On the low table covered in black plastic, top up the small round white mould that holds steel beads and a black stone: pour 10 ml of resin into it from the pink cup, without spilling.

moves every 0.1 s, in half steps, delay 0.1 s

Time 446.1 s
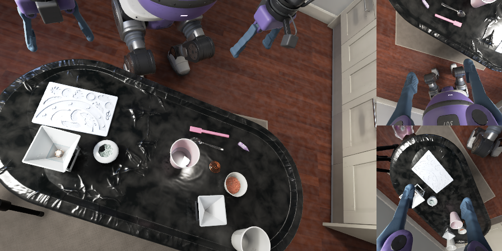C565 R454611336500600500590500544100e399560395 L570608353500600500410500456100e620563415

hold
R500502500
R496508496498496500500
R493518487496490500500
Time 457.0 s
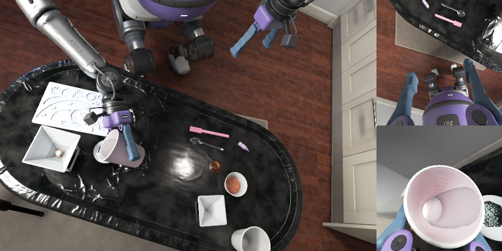C565 R493657282528531409447584512086e420615382 L570608353500600500410500456100e620563415

R502490506506492529500
R502488504504492522500
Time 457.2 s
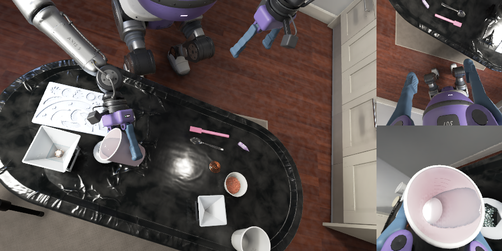C565 R494655283527537411435575512086e419609379 L570608353500600500410500456100e620563415

R500492504503494516500
R500496504503494512500
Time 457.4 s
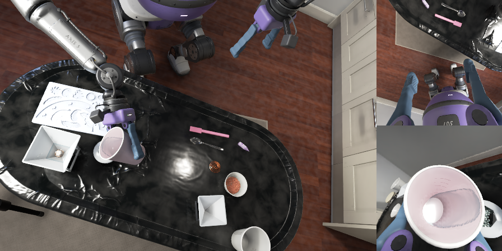C565 R494654283527540412430570511086e419607378 L570608353500600500410500456100e620563415

R500498502503496510500
R500498502501496508500
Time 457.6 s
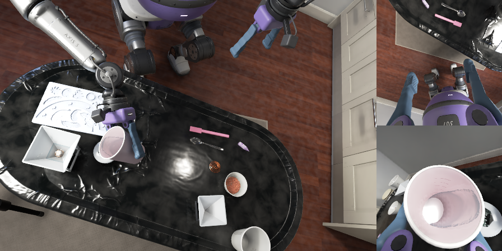C565 R493654283527542413427568510086e419606378 L570608353500600500410500456100e620563415

R500498502501496508500
R500500504501494510500
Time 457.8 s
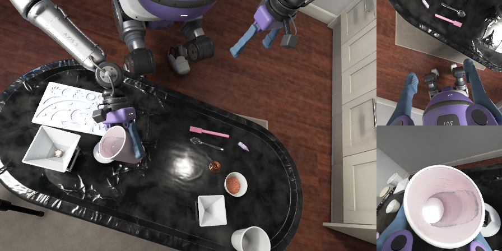C565 R493654283527544414424565509086e418605377 L570608353500600500410500456100e620563415

R500500504501492514500
R500500504501492518500
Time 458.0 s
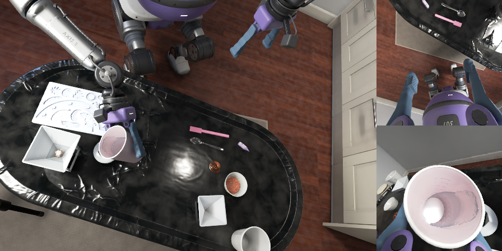C565 R493655284527545415422562508086e418604377 L570608353500600500410500456100e620563415

R504498506502490520500
R509498507502488524500
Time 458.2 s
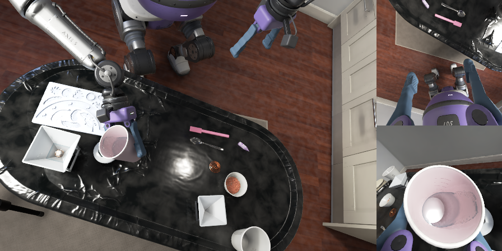C565 R494654285526548416416554505086e418602376 L570608353500600500410500456100e620563415

R522496506500486526500
R536498505500484526500
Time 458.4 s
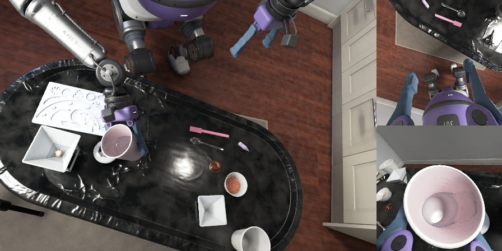C565 R495654285526550417412547501086e419602376 L570608353500600500410500456100e620563415

R552500502500484528500
R564502499500484528500
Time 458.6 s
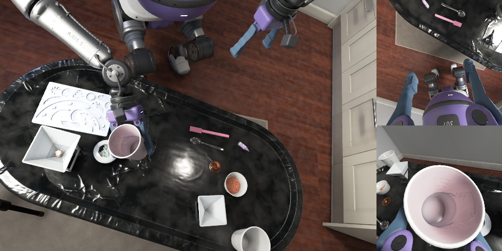C565 R501654285525553419407536494086e423602372 L570608353500600500410500456100e620563415

R576506498498482528500
R586510499496482528500
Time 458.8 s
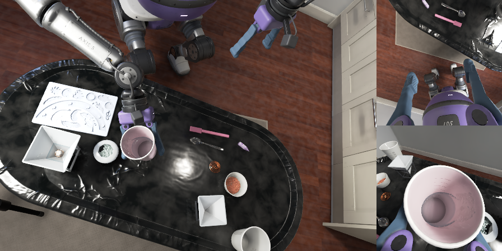C565 R507655285525555420405528490086e426602370 L570608353500600500410500456100e620563415

R590518499496484526500
R589522497496484524500
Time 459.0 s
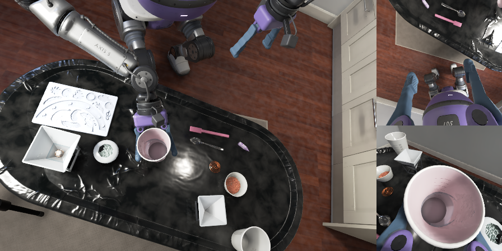C565 R520657285524557421403515481086e438605364 L570608353500600500410500456100e620563415

R577528496496486520500
R564534499497490516500
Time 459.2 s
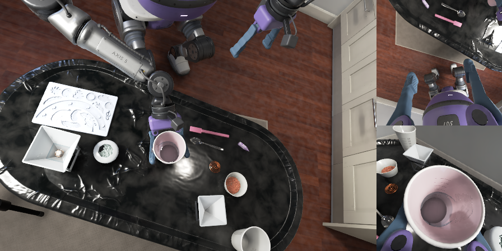C565 R527659285524557422403508477086e442606363 L570608353500600500410500456100e620563415

R548538500497492512500
R534540501497494508500
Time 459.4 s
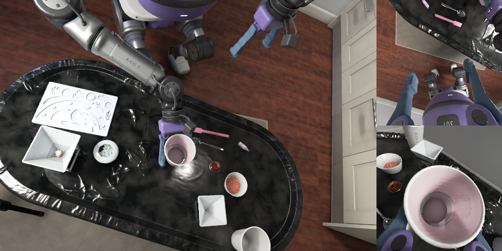C565 R533663284523558422404503473086e449608361 L570608353500600500410500456100e620563415

R518538499
R508530501
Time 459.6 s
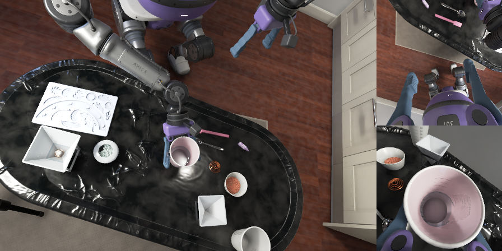C565 R537669284523558422404500472086e456612361 L570608353500600500410500456100e620563415

R502520500
R500512500
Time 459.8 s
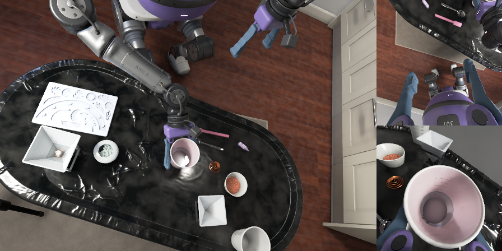C565 R537671284523557422404500471086e456613362 L570608353500600500410500456100e620563415

R500506500
hold
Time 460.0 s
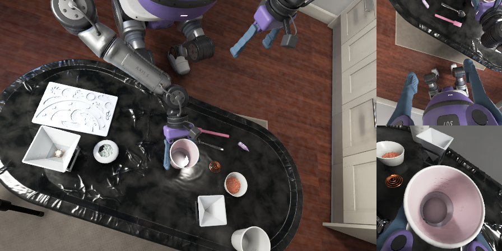C565 R537672284523557422404500472086e457613362 L570608353500600500410500456100e620563415

hold
hold
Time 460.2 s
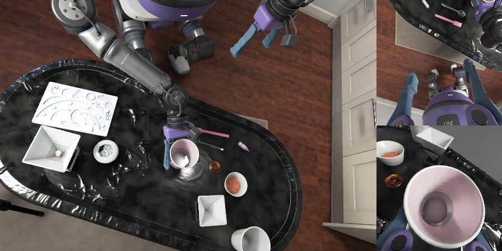C565 R537672284523557422404500472086e457613362 L570608353500600500410500456100e620563415

hold
hold
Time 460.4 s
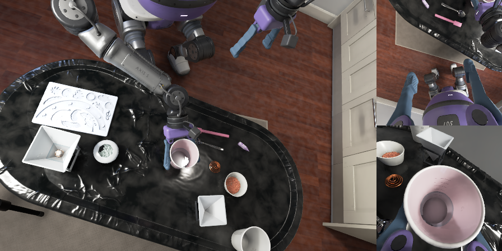C565 R537672284523558422404500472086e457613362 L570608353500600500410500456100e620563415

hold
hold
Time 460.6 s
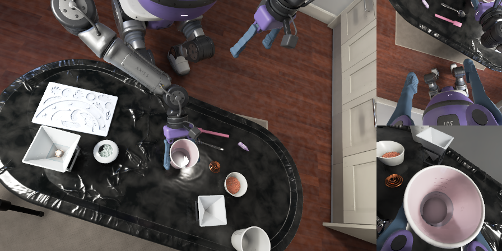C565 R537672284523558422404500472086e457613362 L570608353500600500410500456100e620563415

hold
hold
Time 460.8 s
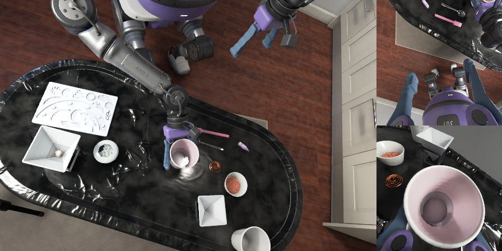C565 R537672284523558422404500472086e457613362 L570608353500600500410500456100e620563415

hold
hold
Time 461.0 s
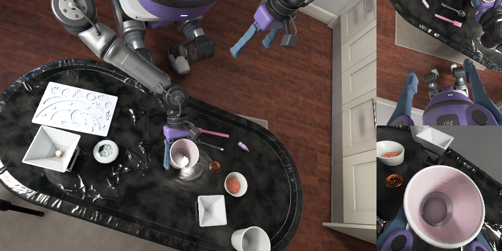C565 R537672284523558422404500472086e457613362 L570608353500600500410500456100e620563415

hold
hold
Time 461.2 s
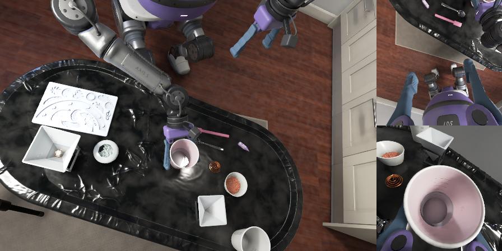C565 R537672284523558422404500472086e457613362 L570608353500600500410500456100e620563415

R500500500500500500514
hold
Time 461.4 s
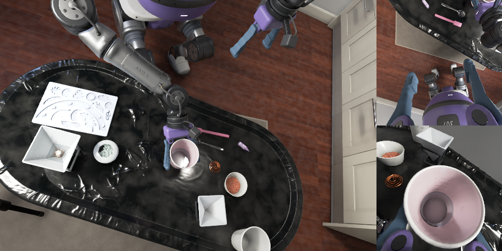C565 R537672284523557422404500472086e457613362 L570608353500600500410500456100e620563415

hold
hold
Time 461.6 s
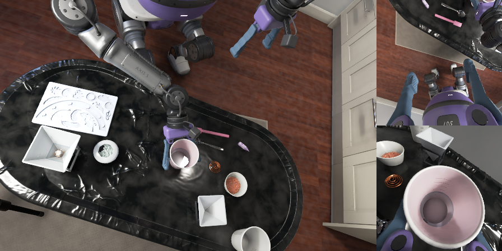C565 R537672284523557422404500472100e457613362 L570608353500600500410500456100e620563415

hold
hold
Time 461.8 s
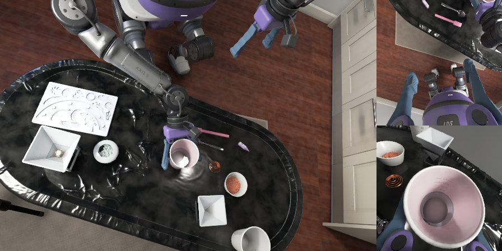C565 R537672284523557422404500472100e457613362 L570608353500600500410500456100e620563415

R500500504
R497496508
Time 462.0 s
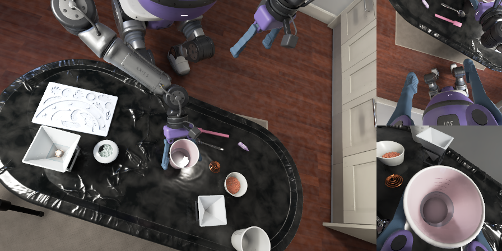C565 R537672284523557422404500471100e457613362 L570608353500600500410500456100e620563415

R495490514
R492482523
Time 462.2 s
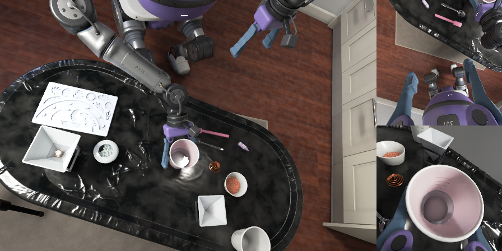C565 R537671285523557422404500471100e456613362 L570608353500600500410500456100e620563415

R489472533
R489460541e466480499
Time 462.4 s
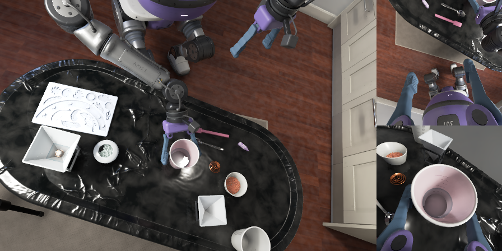C565 R535668290524557422404500471100e452612362 L570608353500600500410500456100e620563415

R486452545e464476499
R486446545
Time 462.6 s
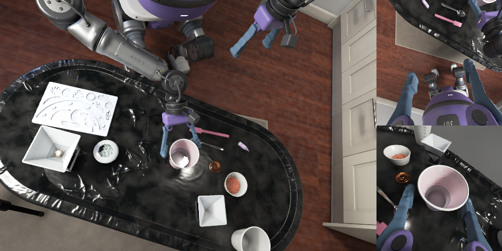C565 R534662295524557422404500471100e448609362 L570608353500600500410500456100e620563415

R487442543
R489440537
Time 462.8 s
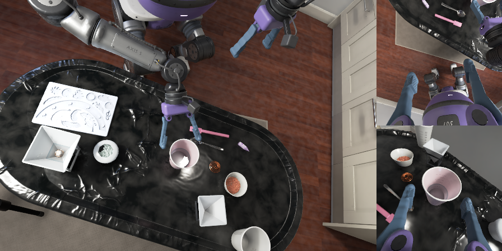C565 R533658298524557422404500471100e446608362 L570608353500600500410500456100e620563415

R492446529
R494462520
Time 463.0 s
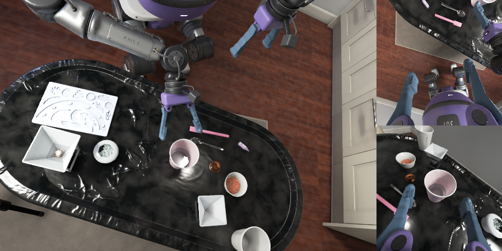C565 R531650303524557422404500471100e441604362 L570608353500600500410500456100e620563415

R497478512
R500490504
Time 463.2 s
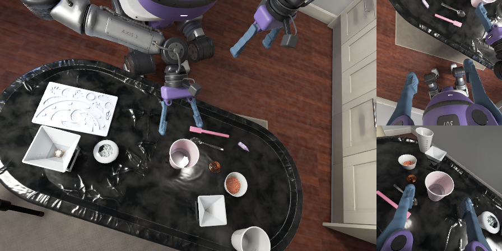C565 R531647305524557422404500471100e440603362 L570608353500600500410500456100e620563415

hold
hold
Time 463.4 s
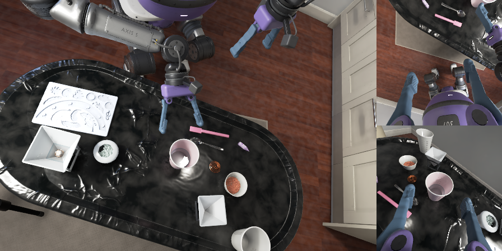C565 R531647305523557422404500472100e440603362 L570608353500600500410500456100e620563415

hold
hold
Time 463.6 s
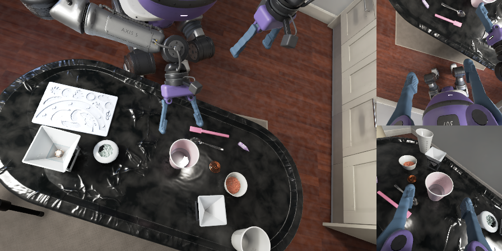C565 R531647305523557422404500472100e440603362 L570608353500600500410500456100e620563415

hold
hold
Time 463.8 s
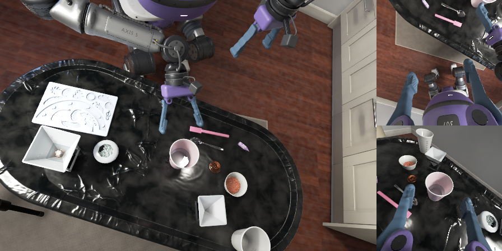C565 R531647305523557422404500472100e440603362 L570608353500600500410500456100e620563415

hold
hold
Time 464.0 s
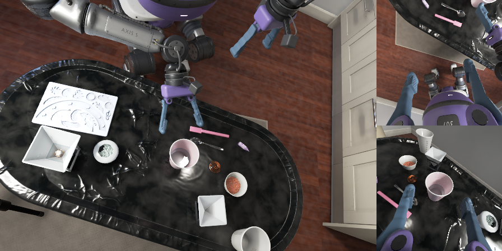C565 R531647305523557422404500472100e440603362 L570608353500600500410500456100e620563415

hold
hold
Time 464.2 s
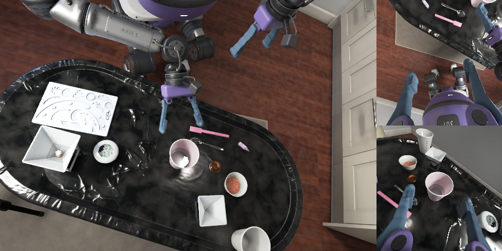C565 R531647305523557422404500472100e440603362 L570608353500600500410500456100e620563415

hold
hold
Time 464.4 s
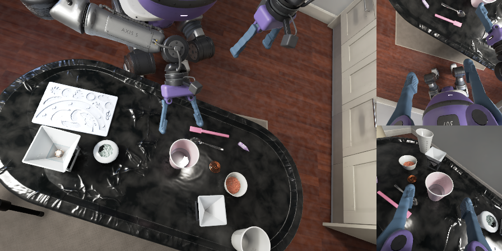C565 R531647305523557422404500472100e440603362 L570608353500600500410500456100e620563415

hold
hold
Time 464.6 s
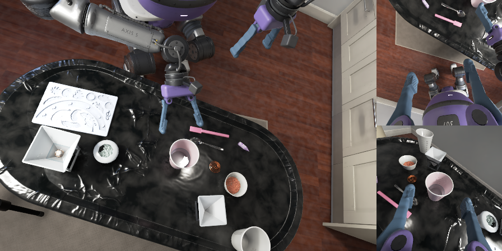C565 R531647305523557422404500472100e440603362 L570608353500600500410500456100e620563415

hold
hold
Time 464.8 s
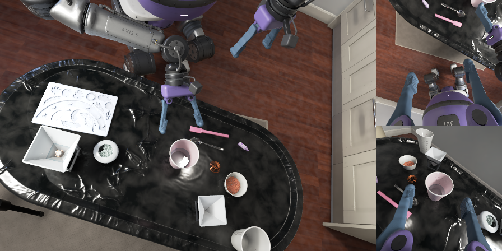C565 R531647305523557422404500472100e440603362 L570608353500600500410500456100e620563415

hold
hold
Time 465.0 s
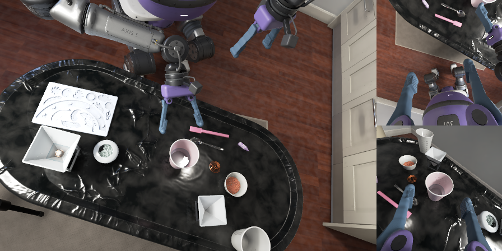C565 R531647305523557422404500472100e440603362 L570608353500600500410500456100e620563415

hold
hold
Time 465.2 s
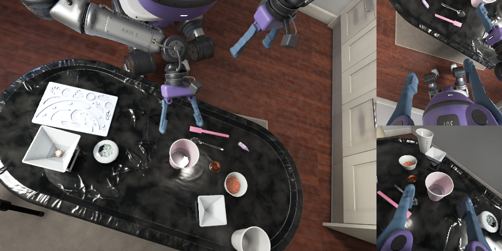C565 R531647305523557422404500472100e440603362 L570608353500600500410500456100e620563415

hold
hold
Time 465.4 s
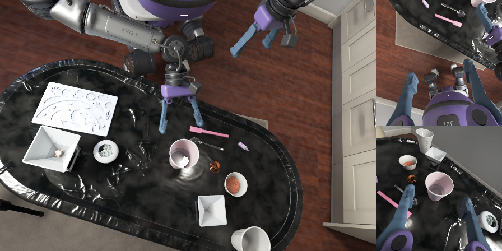C565 R531647305523557422404500472100e440603362 L570608353500600500410500456100e620563415

hold
hold
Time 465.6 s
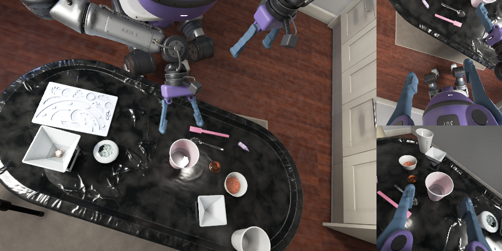C565 R531647305523557422404500472100e440603362 L570608353500600500410500456100e620563415

hold
hold
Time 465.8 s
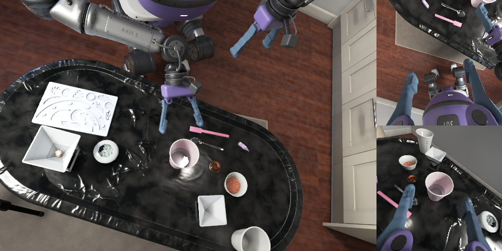C565 R531647305523557422404500472100e440603362 L570608353500600500410500456100e620563415

hold
hold
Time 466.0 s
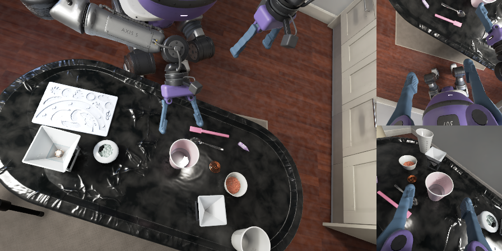C565 R531647305523557422404500472100e440603362 L570608353500600500410500456100e620563415

hold
hold
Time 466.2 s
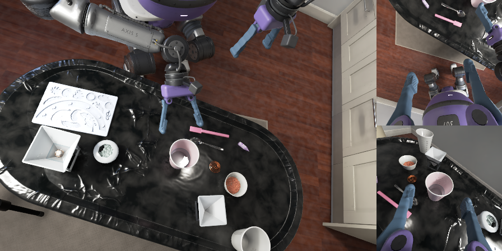C565 R531647305523557422404500472100e440603362 L570608353500600500410500456100e620563415

hold
hold
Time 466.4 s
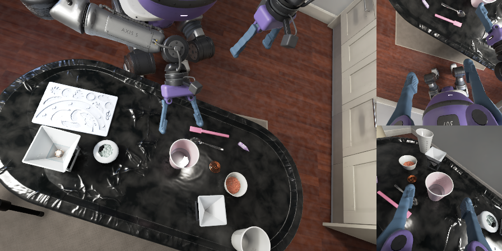C565 R531647305523557422404500472100e440603362 L570608353500600500410500456100e620563415

hold
hold
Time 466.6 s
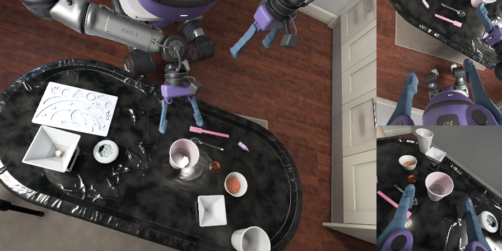C565 R531647305523557422404500472100e440603362 L570608353500600500410500456100e620563415

hold
hold
